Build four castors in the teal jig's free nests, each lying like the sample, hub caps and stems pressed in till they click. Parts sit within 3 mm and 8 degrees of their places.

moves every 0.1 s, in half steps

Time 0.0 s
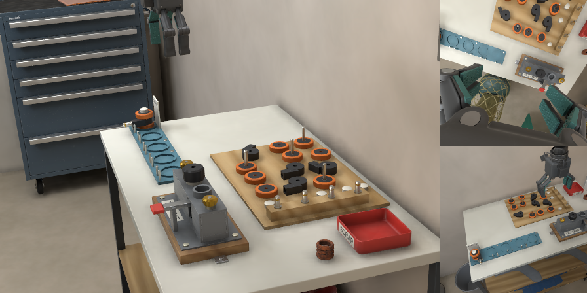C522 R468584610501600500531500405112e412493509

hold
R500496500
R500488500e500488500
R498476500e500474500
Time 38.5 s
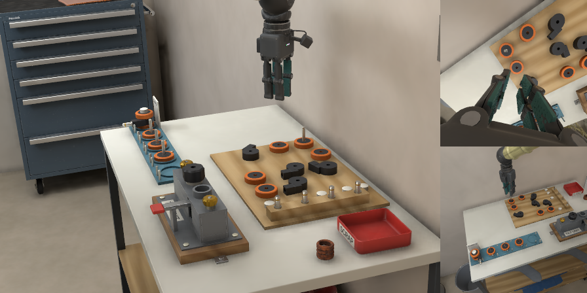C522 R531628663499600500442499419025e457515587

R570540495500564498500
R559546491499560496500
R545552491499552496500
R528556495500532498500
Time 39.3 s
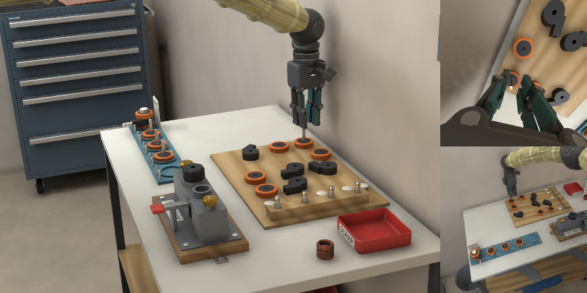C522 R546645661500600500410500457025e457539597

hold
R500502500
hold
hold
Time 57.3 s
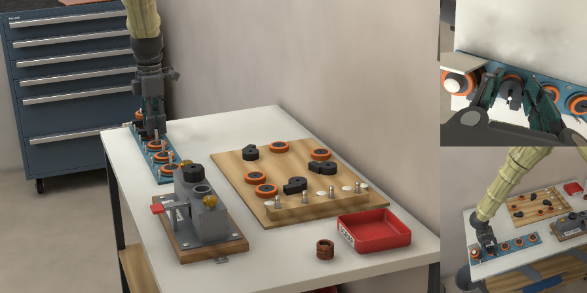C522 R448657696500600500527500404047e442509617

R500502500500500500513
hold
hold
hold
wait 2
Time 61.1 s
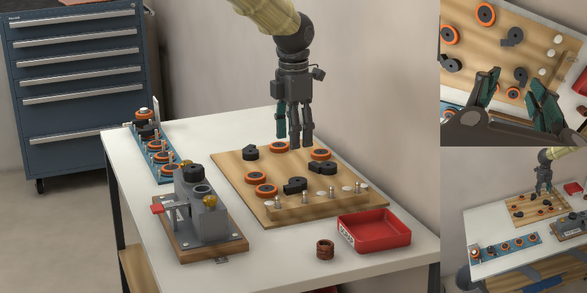C522 R534638608500600500531500405060e461515539

R518566474
R508560488
R502536498
R498514500
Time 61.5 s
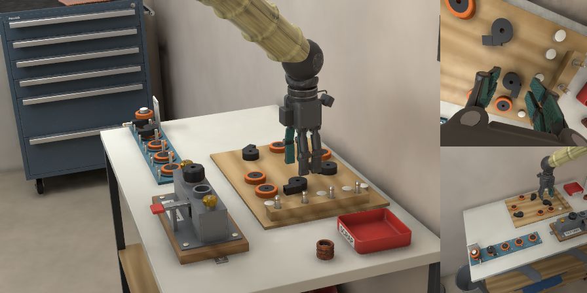C522 R537650604500600500531500405060e463523540

R498502500
R498500500500498500500
hold
hold
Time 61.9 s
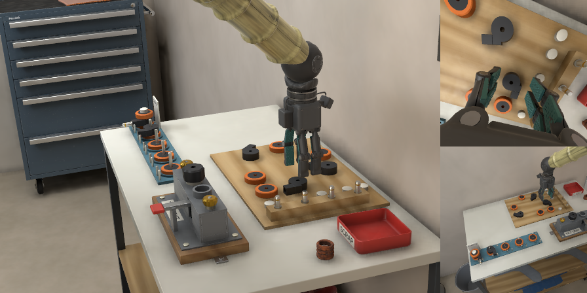C522 R537651604500600500532500405060e463523540

hold
R498516500
R498532500
R500538500e505530503
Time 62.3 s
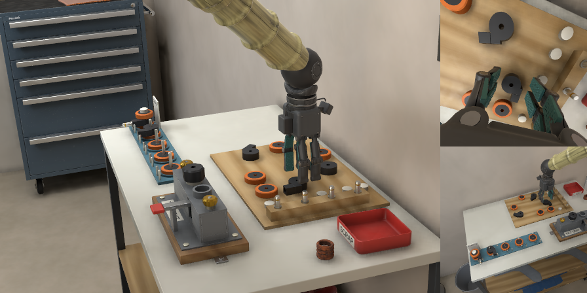C522 R536655604500600500532500405060e464525541

R500534500
R498524500
R498514502
hold
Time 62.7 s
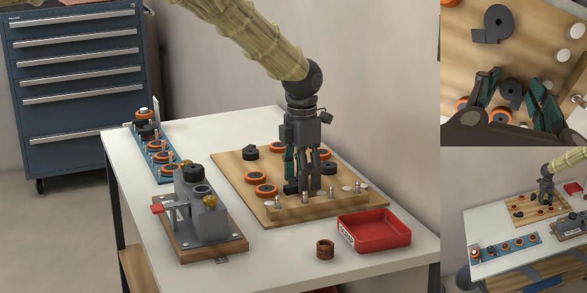C522 R536660604500600500532500405060e464530542

hold
R500498498500498500460
R500500498500498500460
R500500500500500500460
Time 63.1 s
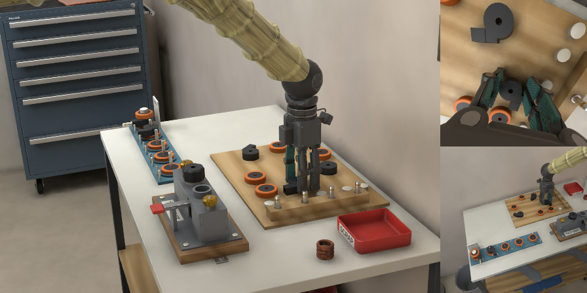C522 R536660604500600500533500406047e464530541

R498498502500500500460
R498498502500500500490
R500500500500500500490
R500500500500500500490
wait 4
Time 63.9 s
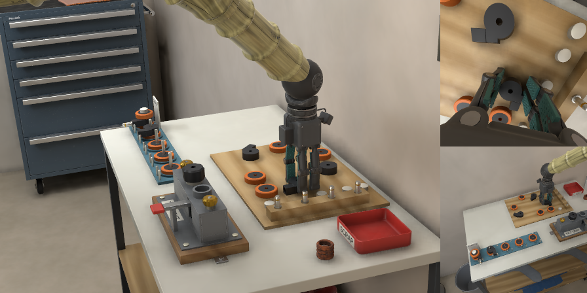C522 R536660604500600500533501406047e464530541

R498480500
R495464505
R486464513
R474476525498502500500
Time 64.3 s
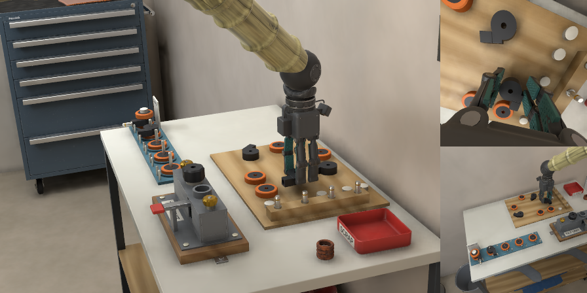C522 R535655605500600501533501405047e464525541

R463480540e497474515
R449484554e495472519
R439484564e496470531
R430484572500502500500e493464540
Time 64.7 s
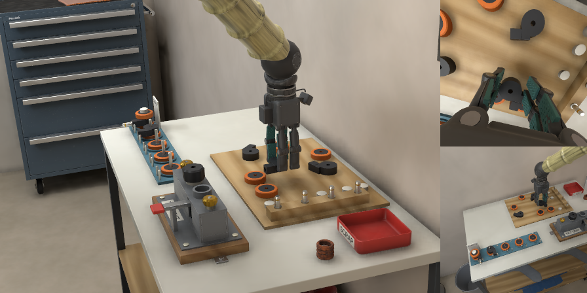C522 R525651616500600500532500405047e463519546

R427482575e492462542
R427482575e492466546
R429482575500502502500e491468549
R428482573e489470551
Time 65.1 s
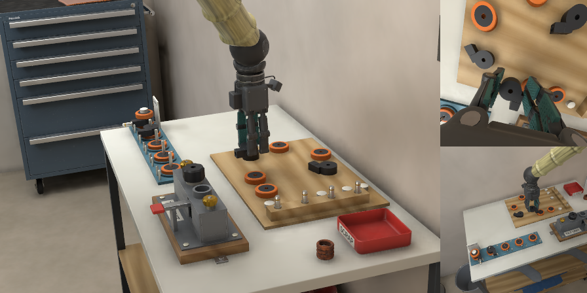C522 R509647633500600500530500405047e461511557

R426484573e487472551
R429482575500502500500e486472554
R429482575e484472556
R429482575e482474558
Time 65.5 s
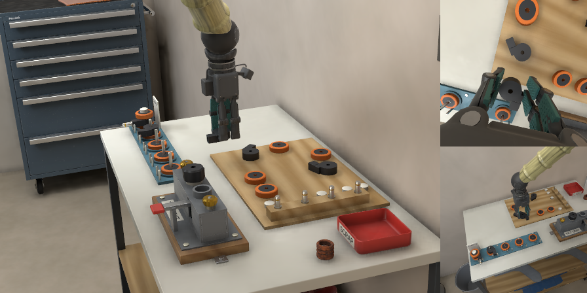C522 R493644649500600500529500404047e458504569

R429484575e482480558
R427484575500502502500
R428482573
R430482570502502500500e476480557
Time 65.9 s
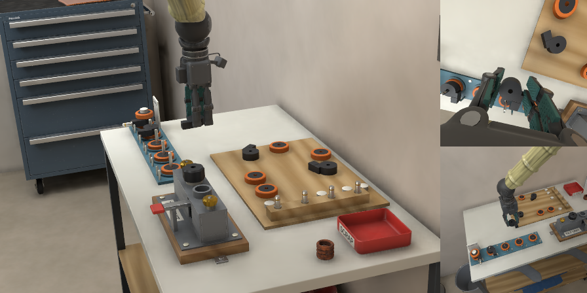C522 R478640665500600500528500404047e453499583

R437484565e479486551
R447488555
R462502538500502502500
R474516525
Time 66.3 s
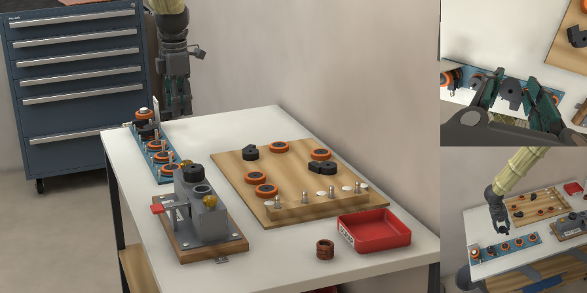C522 R466639677500600500527500404047e449497593

R486518513
R497514505
R500508500
R500504500
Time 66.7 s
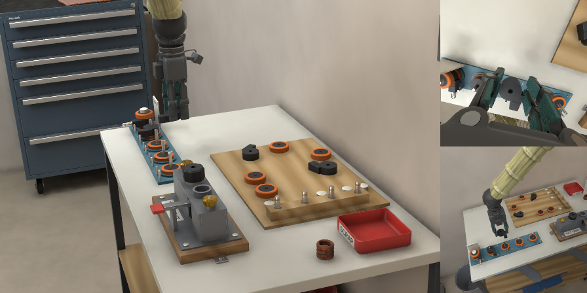C522 R464642679500600500527500404047e449499596

R500502500
R500502500
hold
hold
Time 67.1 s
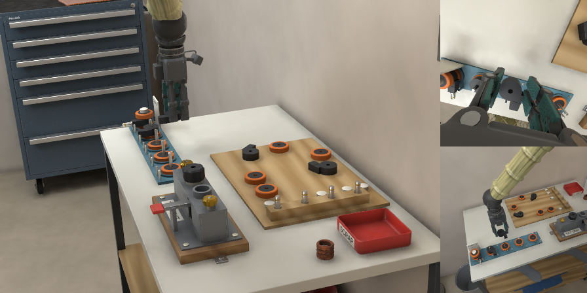C522 R464642679500600500527500404047e449499596

hold
R483502495
R468504490500498498500e493488505
R459504487
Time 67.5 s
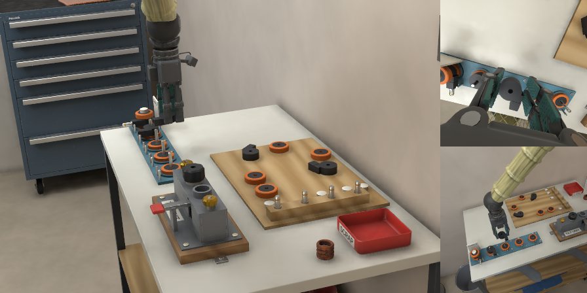C522 R460643677501600500528500404047e448498597

R459504489500498500500
R466506490
R476508492
R487510496
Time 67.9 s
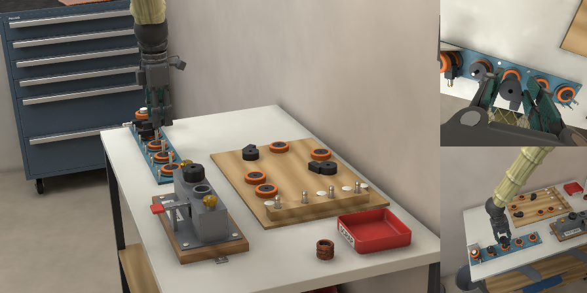C522 R454645676500600500528500404047e446495599

R494512499
R498514498
R500514500
R500514500
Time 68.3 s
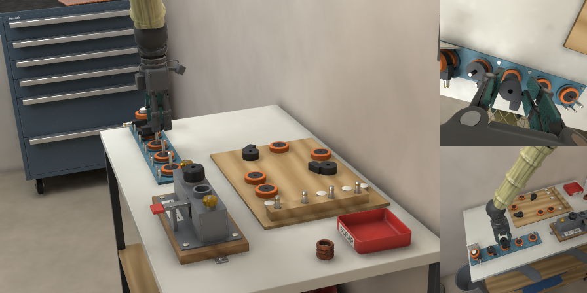C522 R453648675500600500528500404047e446497600

R498516500
hold
R500502500
hold
hold
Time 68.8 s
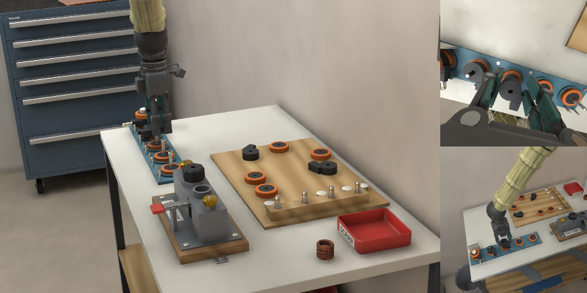C522 R453649675500600500528500404047e446498601

R500514500e504512501
R498526500e505522507
R498532500e504522511
R500528500e502518512
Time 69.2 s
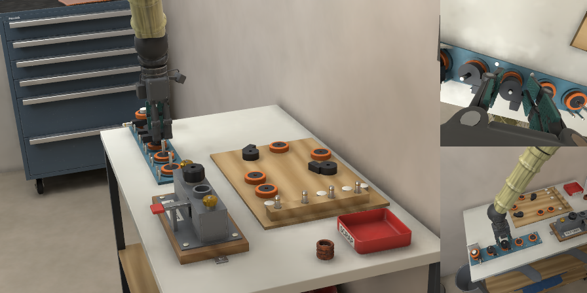C522 R453654675500600500528500404047e447502603

R500520500e501514508
R500512500e501512506
R500506500
hold
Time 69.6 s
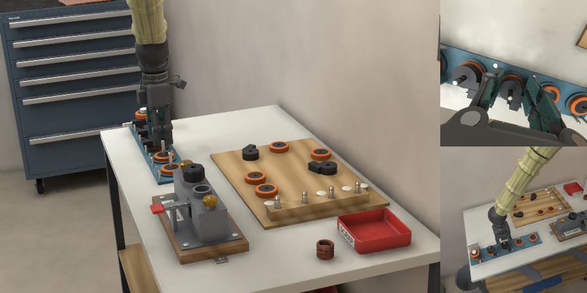C522 R453657676500600500528500404047e448504604

hold
R500502500500500498513
hold
hold
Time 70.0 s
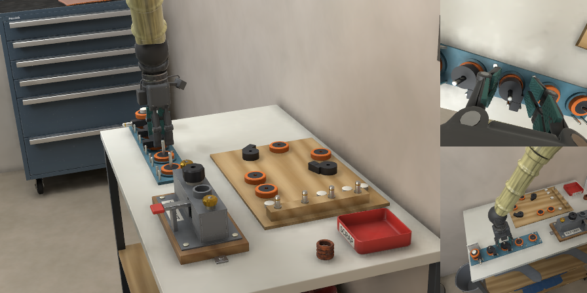C522 R453657676501600500528500404060e447504604

hold
hold
hold
R500478500
R504454497500500500506
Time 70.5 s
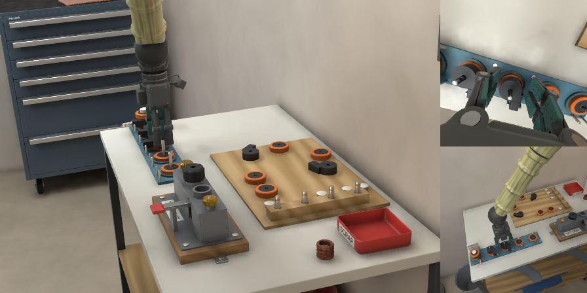C522 R453656676501600500528500404060e447502604

R519446492500504500500e505470462
R536454485500510502500e512482457
R553472480500516502500e513494463
R569488477500522500500e517506462
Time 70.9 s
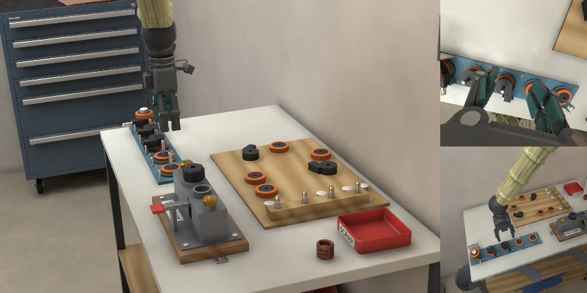C522 R461646672500600501521501402066e448497596

R584496470498526500500
R597496463500528500500
R602498460500530500500
R602498460500530500500e521524459
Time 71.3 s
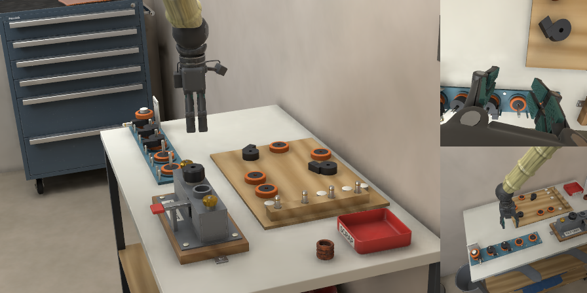C522 R480645665500600500500500400066e453501587

R602496460500530498500e521526459
R598496459500530498500e518526466
R597496455500530498500e516526468
R599496453500530500500
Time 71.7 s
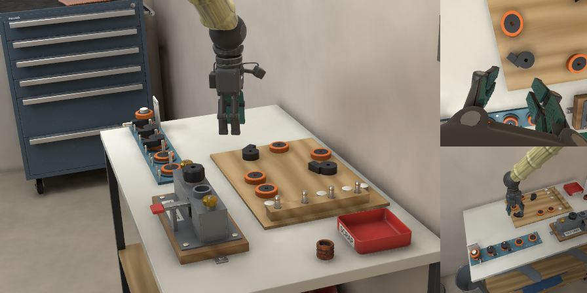C522 R502644656500600500478500403066e457507579

R599496451500532500500
R596498447500534498500
R591496444500538498500
R589494443500540498500e512528477
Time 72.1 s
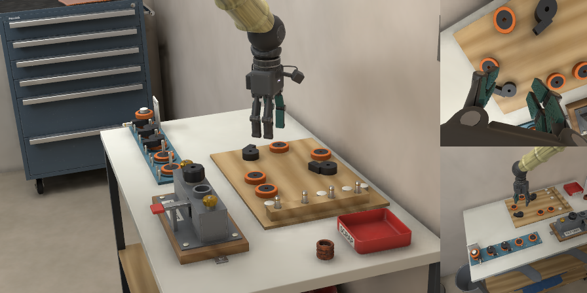C522 R524643644500600500452500412066e460513573

R588496439500540498500e514534475
R586496437500540498500e512534477
R582496438500538500500
R576496441500536498500
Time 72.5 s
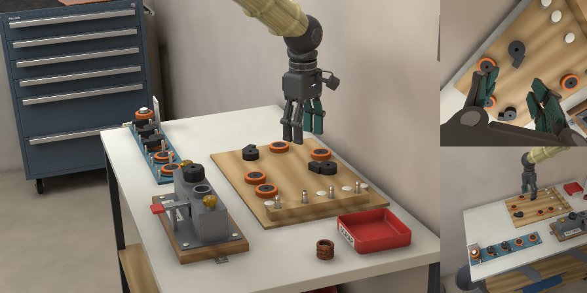C522 R543642630499600501428500430066e462521568

R562504450498532498500
R548514462500528498500
R532532476500516498500
R518542486
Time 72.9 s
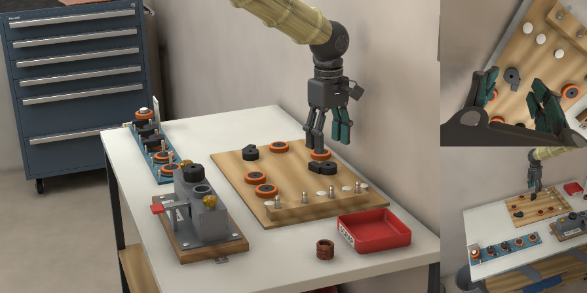C522 R554646621500600500416500446066e464530568

R506534497
R500514500500500500500
hold
R498498500
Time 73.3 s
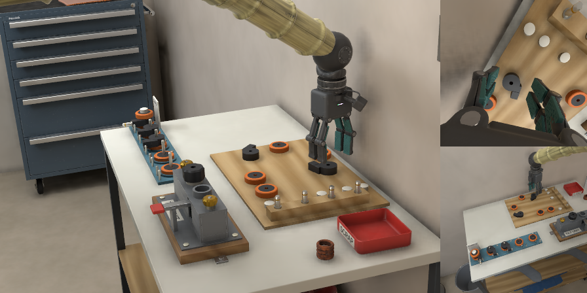C522 R555650620500600500416500446066e464534569

hold
hold
hold
hold
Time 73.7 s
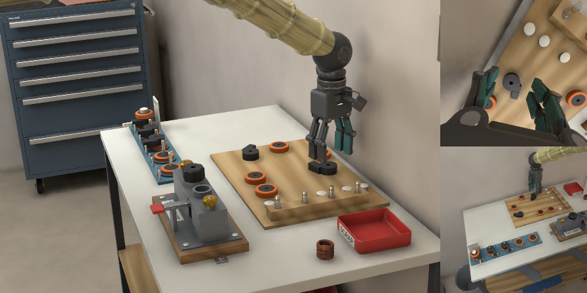C522 R555650620500600500416500446066e464534569

R498516502
R498534502
R498540500
R500534500500500498500
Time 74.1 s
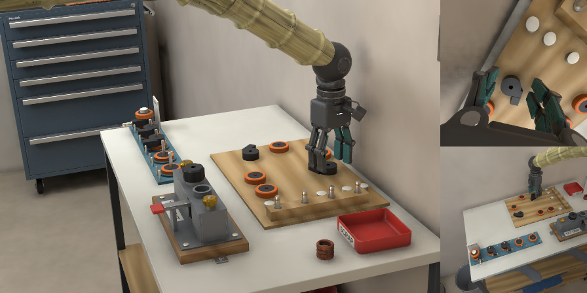C522 R555657620500600500416500446066e464538570

R500524500e502522498
R498514500
hold
hold
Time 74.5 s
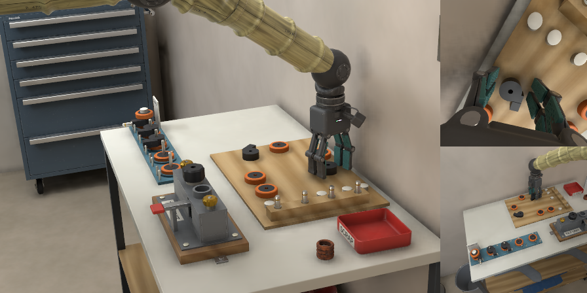C522 R555660620500600500416500446066e464541570

R500498500500500500460
R500498500500500500460
R500500500500500500460
R500500500500500500460
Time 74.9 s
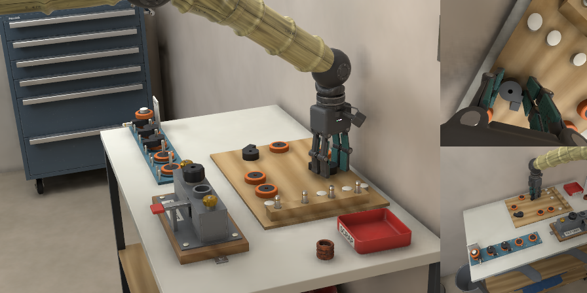C522 R555660620500600500416500446047e464541570

R498500500500500500490
R498500502500500500490
R500500502500500500490
hold
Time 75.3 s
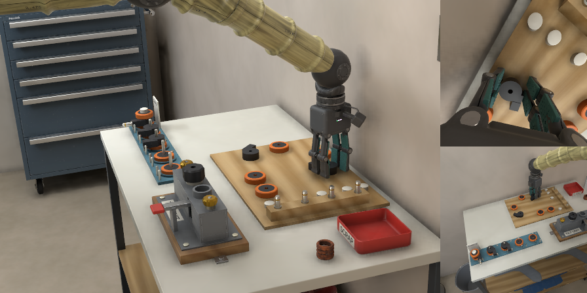C522 R555660620500600500416500446047e464542570

R500500500
hold
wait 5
R498484500
R494466501
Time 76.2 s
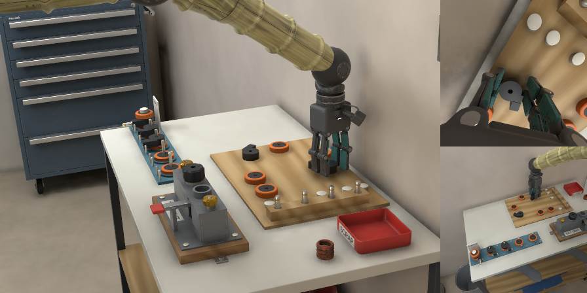C522 R555658620500600500416500446047e464540570

R483462507500494500500
R468472514500486500500
R448480524500476500500
R429482532500468502500
